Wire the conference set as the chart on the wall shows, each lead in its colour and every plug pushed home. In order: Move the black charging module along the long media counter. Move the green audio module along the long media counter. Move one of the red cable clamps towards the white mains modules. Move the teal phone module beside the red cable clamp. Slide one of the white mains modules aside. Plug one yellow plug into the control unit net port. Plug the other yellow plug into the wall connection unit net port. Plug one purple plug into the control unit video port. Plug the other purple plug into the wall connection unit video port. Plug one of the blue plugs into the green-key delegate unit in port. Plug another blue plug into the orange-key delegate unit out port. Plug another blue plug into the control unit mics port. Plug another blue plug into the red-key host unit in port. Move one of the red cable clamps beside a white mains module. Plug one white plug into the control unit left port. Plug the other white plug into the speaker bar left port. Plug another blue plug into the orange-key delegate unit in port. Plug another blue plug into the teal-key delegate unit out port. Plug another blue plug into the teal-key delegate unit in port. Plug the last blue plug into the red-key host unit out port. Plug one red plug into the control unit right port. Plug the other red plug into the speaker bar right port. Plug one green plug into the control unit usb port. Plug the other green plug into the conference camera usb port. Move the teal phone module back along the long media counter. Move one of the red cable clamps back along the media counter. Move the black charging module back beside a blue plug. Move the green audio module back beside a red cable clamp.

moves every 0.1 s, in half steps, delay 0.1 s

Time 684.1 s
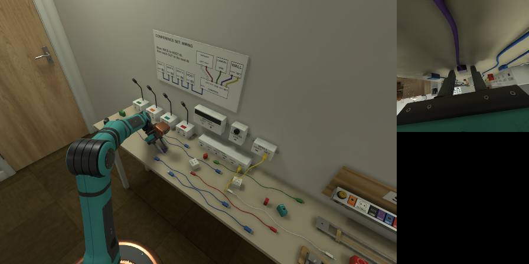C541 R464715457560567455560500580036

hold
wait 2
R499494497
R499478497
R501458496
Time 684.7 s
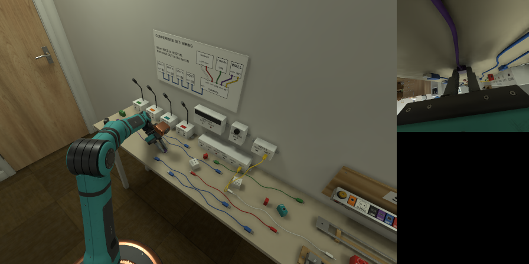C541 R464716457560567455560500580019

R510426489500498500500
R524402478500494500500
R547392458500486500500
R568392438501478498500
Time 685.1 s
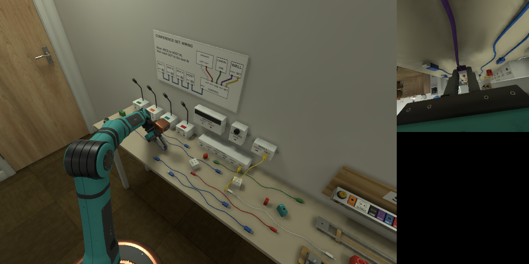C541 R465707456560567456559501581019

R584398422501474498500
R592402416501470498500
R595404413501470498500
R597406414501470498500
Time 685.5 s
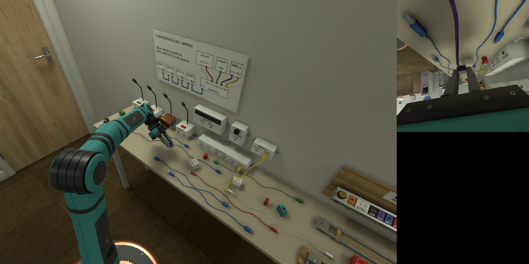C541 R476692447565567463549501587019

R597404414501470498500
R597406414500470500500
R597404414500468500500
R598408412501468498500
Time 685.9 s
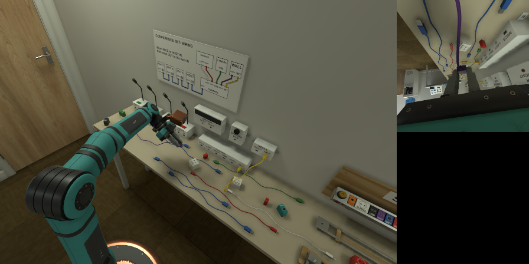C541 R491678434569567474535501594019

R600412411501468498500
R602420407501466498500
R607434404501466498500
R610450401501464498500
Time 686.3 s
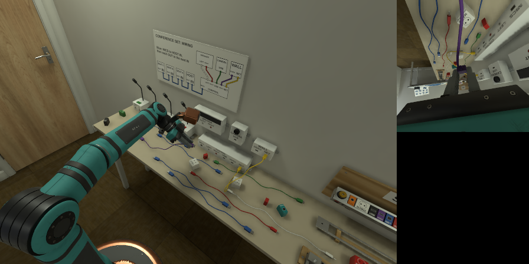C541 R506665421573567486519501598019

R612468400503462499500
R615484398503462499500
R615500398501460498500
R616512403501458498500
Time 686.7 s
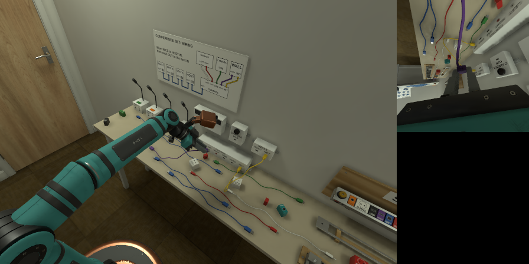C541 R523659406574568500499501600019

R611532418501454498500
R603548441501452498500
R585572477501448498500
R567590513503446499500
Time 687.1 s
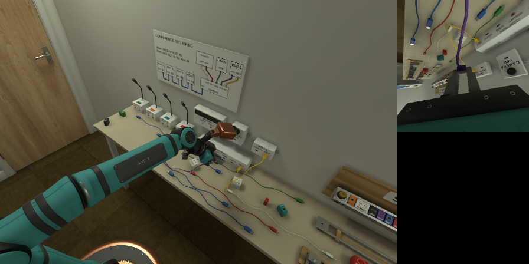C541 R540663394572568517476501597019

R545608548503446499500
R531618573503448499500
R518622588503448499500
R512624594502450501500
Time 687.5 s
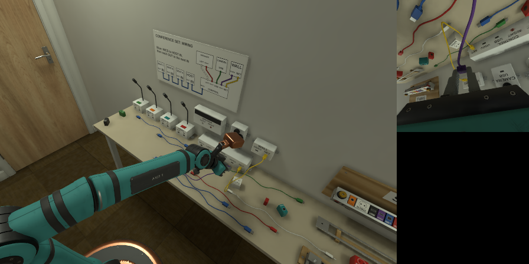C541 R549677398564567536450501587019

R510620594502452501500
R510614592502454501500
R516606587502460501500
R524594581502470501500
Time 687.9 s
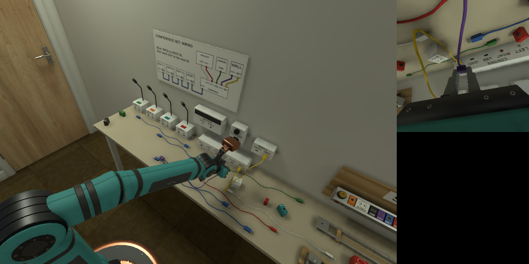C541 R551696412553567552430501571019

R527572567502480501500
R524550550
R515528532
R509514518
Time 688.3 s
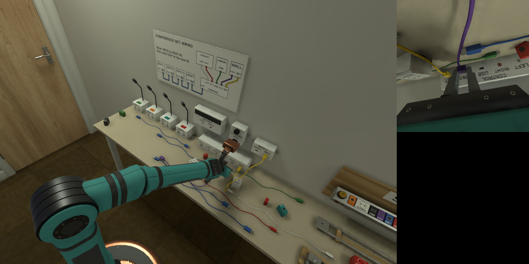C541 R555709423545567559421500561019

R505508510
hold
hold
hold
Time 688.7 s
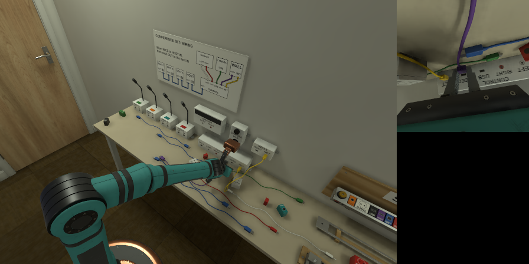C541 R556711425545567559421500561019

hold
hold
R498498499
R497498501
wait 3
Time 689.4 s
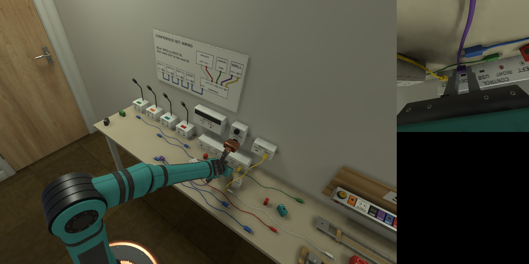C541 R556711426545567559421500561019

hold
R501496503
R505496504498498499500
R508496507
R510496507
R510496509
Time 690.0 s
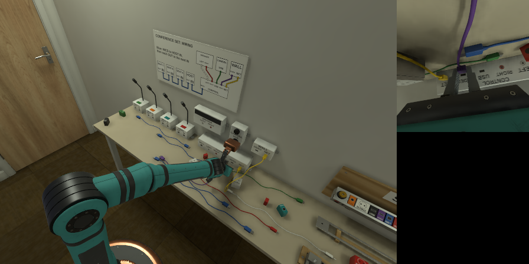C541 R557711426545567559420500560019

R510496509
R510496509
R510496509
R510496509498498499500
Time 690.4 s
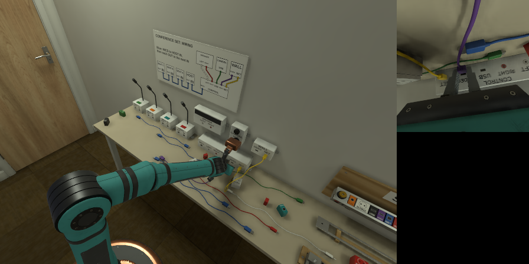C541 R558711428545568559420500560019

R510496509
R511496510
R511496510
R510496509
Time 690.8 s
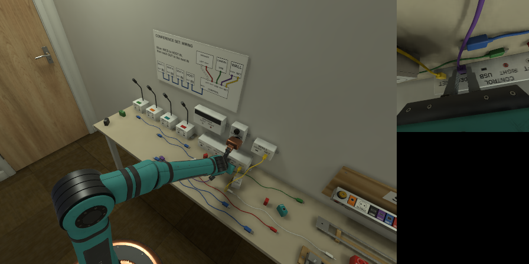C541 R560711430544568559420501559019

R509498511
R507498511
R509498511
R508498513
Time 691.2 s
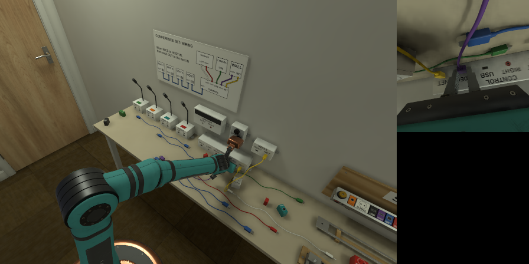C541 R562710431544568559420501559019

R510498514
R510498516
R512498516
R510498516
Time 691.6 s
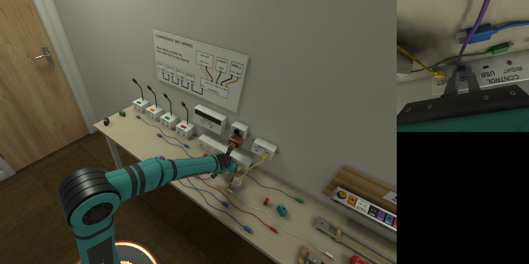C541 R563710432544569558420501559019

hold
R498498499
hold
hold
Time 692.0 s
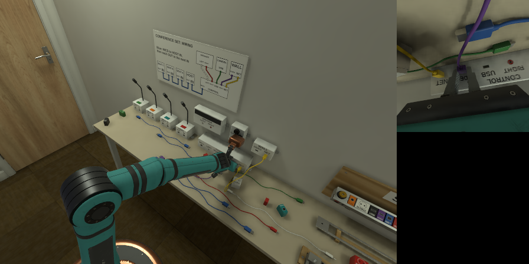C541 R563710433544569558420501559019

hold
hold
hold
R497498501500500500515
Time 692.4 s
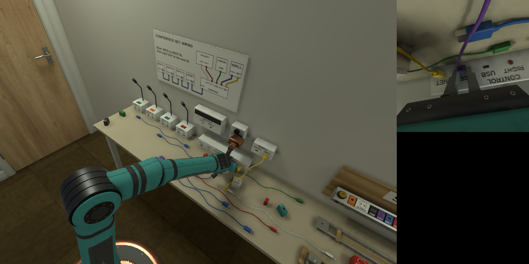C541 R563710433544568558420501560019

hold
hold
hold
R494492494
R486480485500498500500
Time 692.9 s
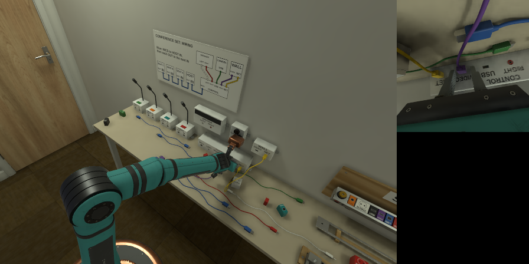C541 R563711433544568558420501560034

R468466475500492500500
R442456471500482500500
R417456477500470500500
R402468491500460500500
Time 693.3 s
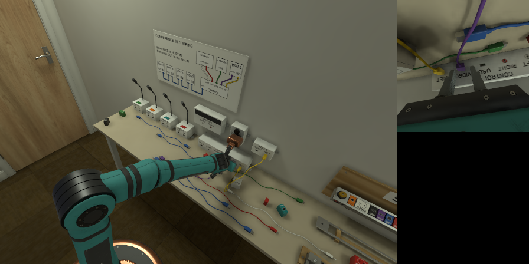C541 R559707430542568560418501557034

R395482506500452500500
R394492516502446501500
R393496520502444501506
R391498519501444503500
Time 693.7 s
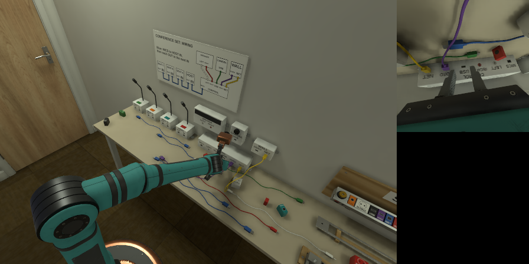C541 R545703430529568567407502538034

R391496519501444503500
R391496519499444502500
R391498519499444502500
R391498517499444502500
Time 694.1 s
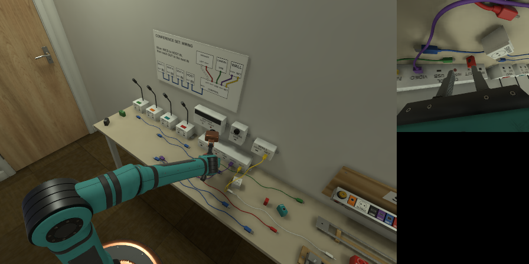C541 R528703433508568573400501510040

R390498515499444502500
R390498515501442503500
R390498515501442503500
R393498514499442502500
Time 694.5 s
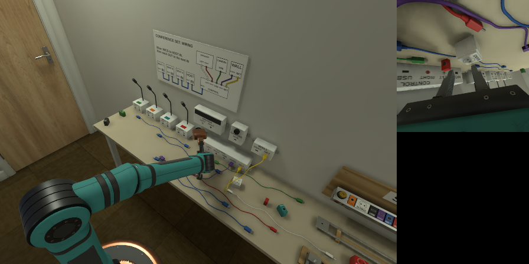C541 R512703435487568572402501481040

R393498514499444502500
R393498512499444502500
R391498511499444502500
R393498512499444502500
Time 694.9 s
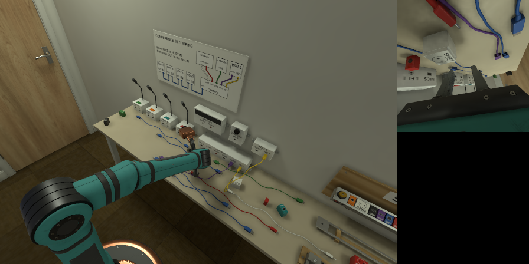C541 R496703438467568565412501453040

R394498510499444502500
R394498510499444502500
R399500507499446502500
R407502508499450502500
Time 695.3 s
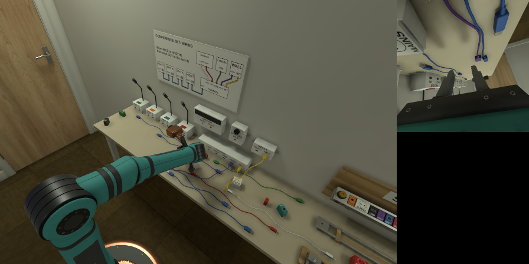C541 R480703439449568553429501430040

R425506505499458502500
R446510504499470502500
R466514502499480502500
R481512500
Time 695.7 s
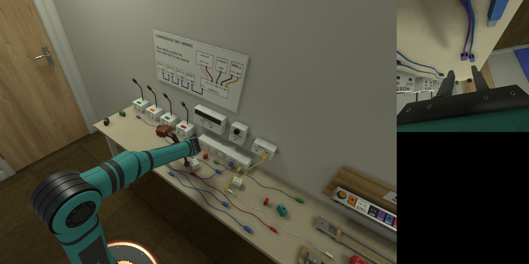C541 R467704441438568539447501415040

R490508499
R494504498500498500500
hold
hold
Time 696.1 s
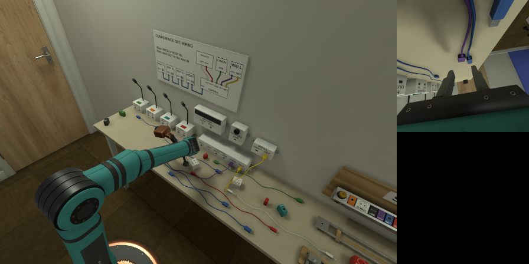C541 R465706441436568536451500413040

hold
R501498498500500500496
R498498499500504500500
R496498501500510500496
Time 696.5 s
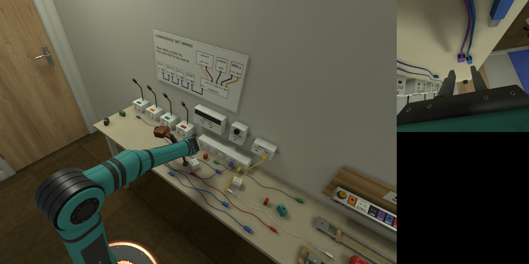C541 R465706441436568536451500413036

R493500502500518500500
R491500501500524500496
R491504501500528500500
R489506501500526500497
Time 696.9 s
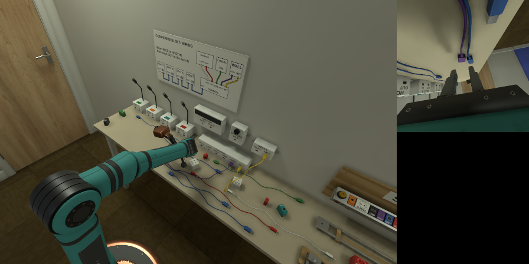C541 R464706441440568541443500418028

R491508503500524500500
R491510503500520500500
R493510502
R496512501501508498500
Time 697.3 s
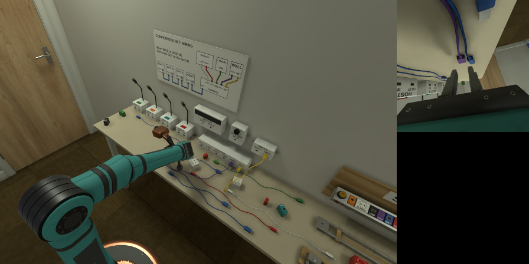C541 R463708442445568548434500425025

R496514501
R496514501500504500500
R496514501
R497514501
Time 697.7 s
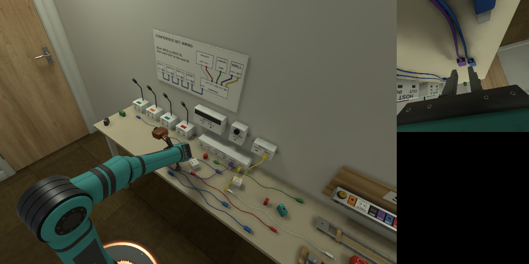C541 R462710442447568550432500427025

R497514501500502500500
R497514501
R498514499
R498512499
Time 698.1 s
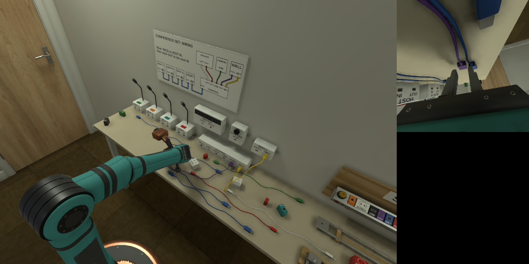C541 R462713443447568550431500428025

R498510499
R498506499
hold
hold
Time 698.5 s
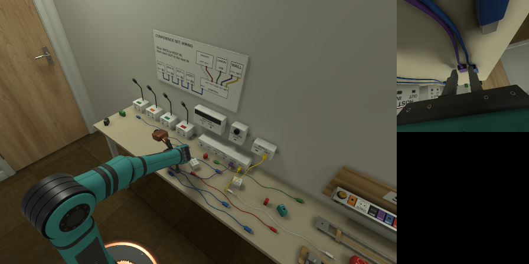C541 R462715443447568550431500428025

R499500497500500500496
hold
hold
hold
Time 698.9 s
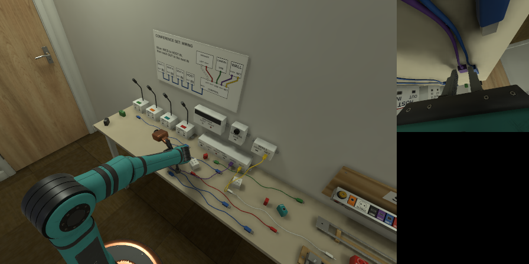C541 R462715443447568550431499428024

hold
R498498499501500498496
hold
R498498499501500498496
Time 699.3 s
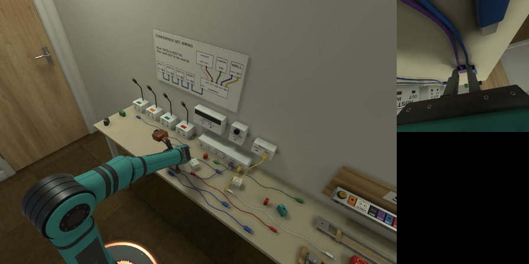C541 R461715443447568550431500428019

hold
hold
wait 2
R501482498502502501490
R501462498501504503500
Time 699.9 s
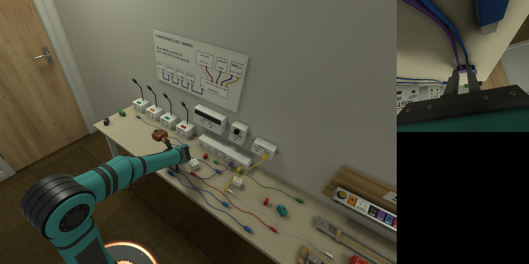C541 R461715443448569550431500428019

R504430493501508503500
R510404489502516501500
R519380481502526501500
R526362477502536501500
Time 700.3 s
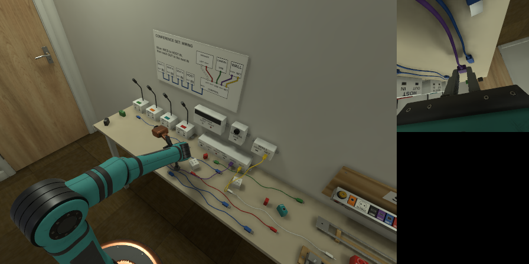C541 R462705442449568553427500431019

R533354471500542500500
R538354468500546500500
R549364465501548498500
R562380463501550498500
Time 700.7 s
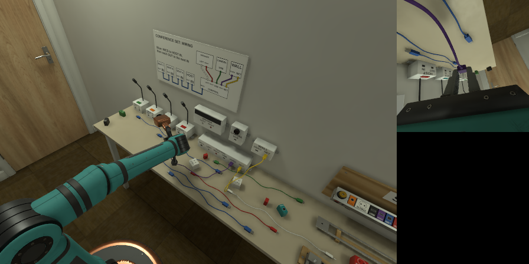C541 R467684438462568562414499448019

R578402460501552498500
R593428459501554498500
R609454455501554498500
R622476455501554498500
